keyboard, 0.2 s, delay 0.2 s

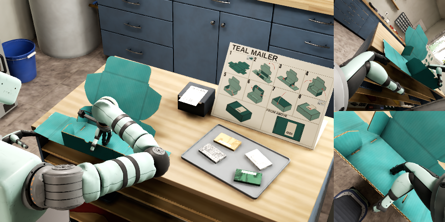R -273 1143 1251, -37 87 -32, 29 44 85, 81, tips 11 -18 99, 18 92 103, 5 88 102. L -538 1176 1324, 94 4 -34, -33 -18 -93, 80, tips 12 7 104, 17 -85 105, 3 -86 105. Base. Camera 1178, -1 62 79, 100 2 0

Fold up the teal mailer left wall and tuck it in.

L> d14 r22 w8 i4 e3 l1 x1
